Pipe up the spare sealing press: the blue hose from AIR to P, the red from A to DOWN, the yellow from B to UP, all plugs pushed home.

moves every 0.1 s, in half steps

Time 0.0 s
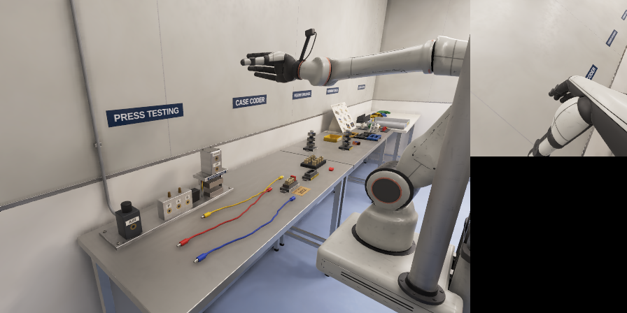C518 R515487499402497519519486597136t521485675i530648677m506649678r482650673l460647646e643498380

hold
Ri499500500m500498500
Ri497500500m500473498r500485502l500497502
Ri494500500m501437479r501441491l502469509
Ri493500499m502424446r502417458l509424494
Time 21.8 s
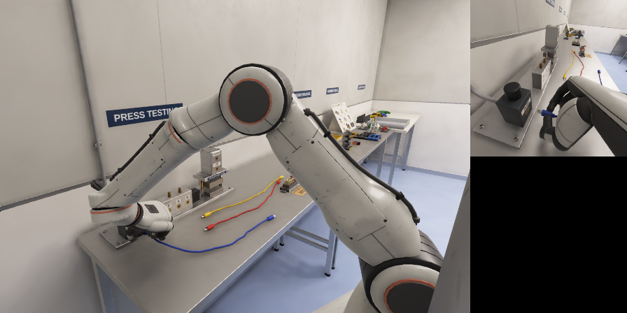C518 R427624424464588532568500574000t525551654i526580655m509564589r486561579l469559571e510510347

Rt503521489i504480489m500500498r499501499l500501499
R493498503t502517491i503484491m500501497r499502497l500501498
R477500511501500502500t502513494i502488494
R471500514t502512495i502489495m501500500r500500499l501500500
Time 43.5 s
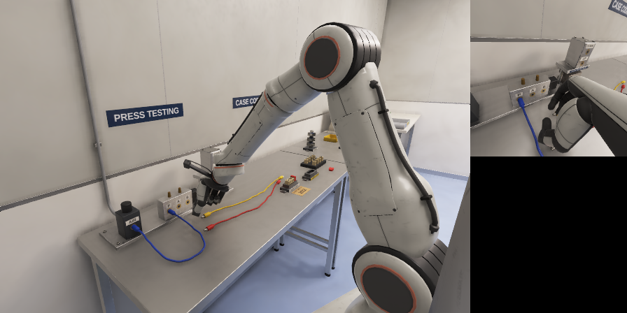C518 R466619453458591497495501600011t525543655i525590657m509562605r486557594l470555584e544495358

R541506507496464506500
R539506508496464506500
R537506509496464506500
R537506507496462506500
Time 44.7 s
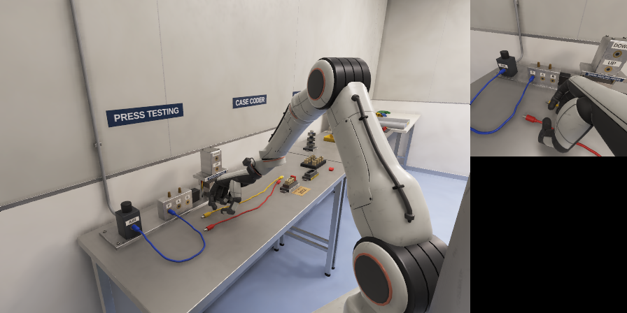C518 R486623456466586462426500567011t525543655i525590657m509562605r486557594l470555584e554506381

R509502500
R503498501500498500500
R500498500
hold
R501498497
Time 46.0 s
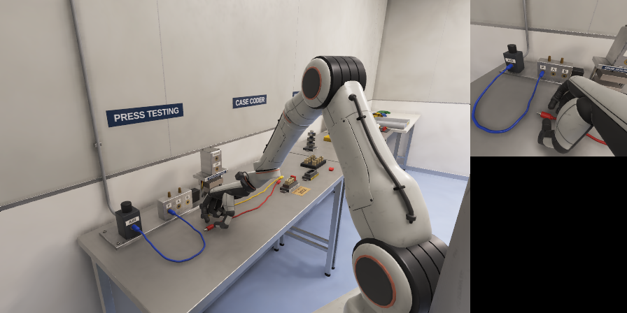C518 R479632446465586464428500569014t524542655i525592657m509562606r486557594l470555584e551505379

R497530493
R498520496500500500500
hold
hold
Rt499503500i500498500
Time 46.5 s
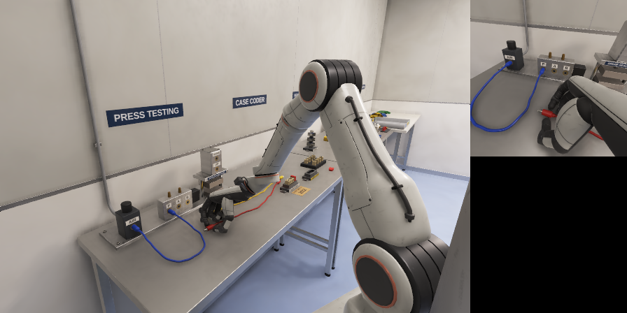C518 R479635445465587464428500570013t525541654i525591656m509562606r486557594l470555584e550507381

Rt499505500i500496500
Ri500496501
Rt499503501i500496501
Ri500496501
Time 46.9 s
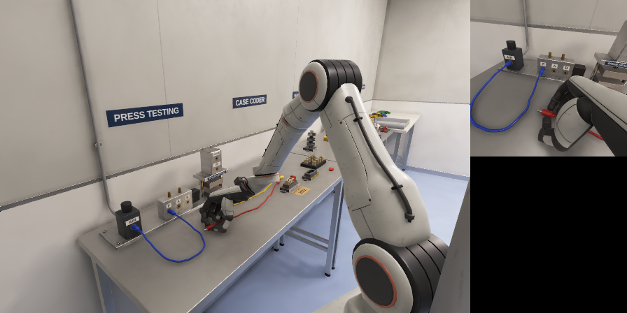C518 R479635446465587464428500570007t526546654i525586656m509562606r486557594l470555584e550507381

Rt498502501i500496501
Rt498503500i500496500
Rt498504500i500495500
hold
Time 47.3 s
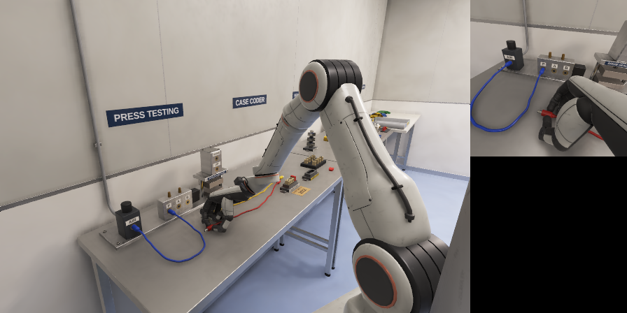C518 R479635445465587464428500570002t526548654i526582656m509562605r486557594l470555584e550507381

Rt499503498i500496498m500500499r500500499
Rt501514493i503487492m500500496r500501496l500501497
Rt502524487i505478485m500499495r500500496l501500496
Rt502527486i505476484m500500495r500500496l501501496
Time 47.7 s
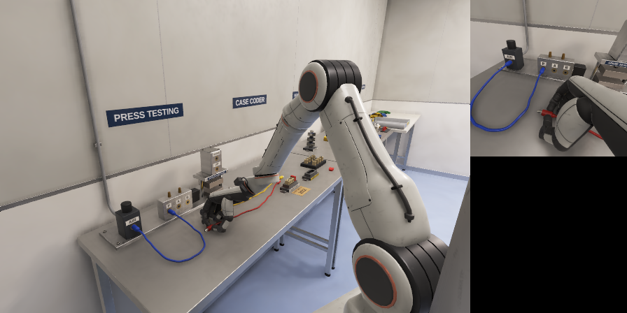C518 R479636445465587464428500570000t526550653i526580654m509561601r486557590l470556581e550507381

Rt503527487i505475485m500500495r500500496l501501496
Rm500500496r500500496
Rm500500496r500501496l500501497
Rm500500496r500501496l500501497
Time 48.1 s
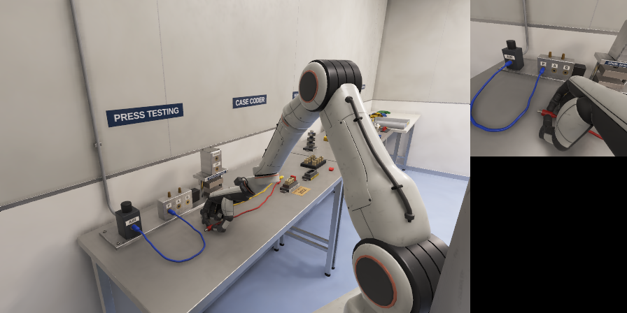C518 R479635445465587464428500570000t526551653i526580655m509562596r486558585l470557577e550507381

R501502497m500500496r499501496l500501497
R501490497500502500500m500500496r499501496l500501497
R501478497500504500500
R497470499498510501500t503525486i505477485m500501497r500502498l500501498
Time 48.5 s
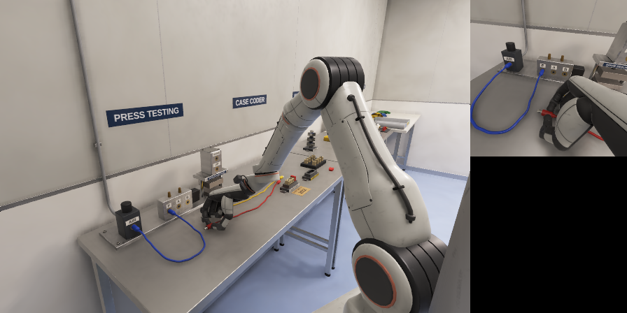C518 R479633445464587465430500572000t526551654i526580655m509562591r486559581l469559573e550506379

R497472499497518499500t502521489i504480488m500501497r500502497l500501498
R496476502496524500500t501517492i503484491m500501497r500501497l500501497
R494480501496528500500t501515493i502485492m500502498r499502498l500501498
R490482503496532500500t502518491i504482490
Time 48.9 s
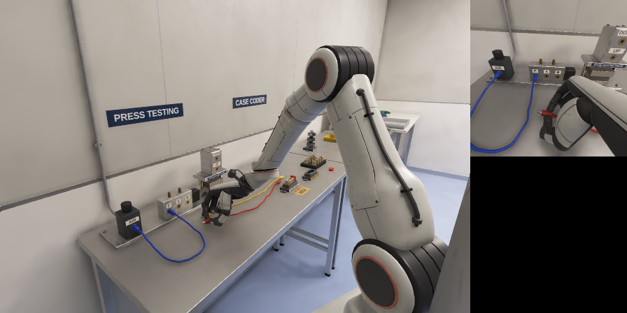C518 R477628446458585469445503583000t525550654i526580656m509564587r486561578l468560571e551501373

R489484501496534500500t503521489i504480488m500501500l500500501
R490486503496536500500t503524487i505477486m500500501r500500501
R490488503496536497500t504527485i506475484l501499501
R490488503495536498500i505475484m500500501
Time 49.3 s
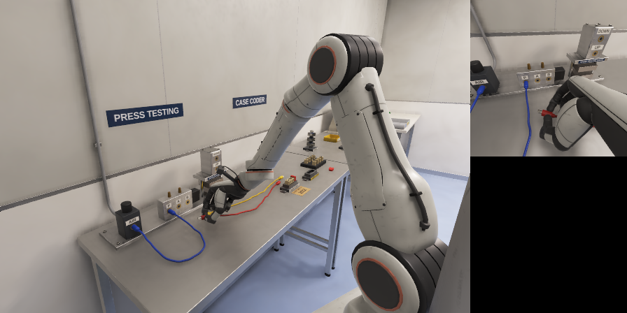C518 R474626447451585478470507595000t525551654i526580655m509564588r486561579l468560572e550498366

R489490501495536498500t504528484i506474483
R487490502495536498500
R487490502495534498500
R487490504495536498500
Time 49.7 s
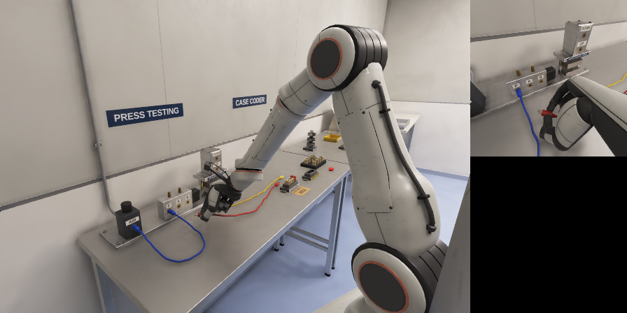C518 R471624449447584488496512599000t525551654i526580655m509564589r486561579l469560572e548496361

R488492503493536499500
R487492504491536500500
R485492505491534500500
R485494505491534500500
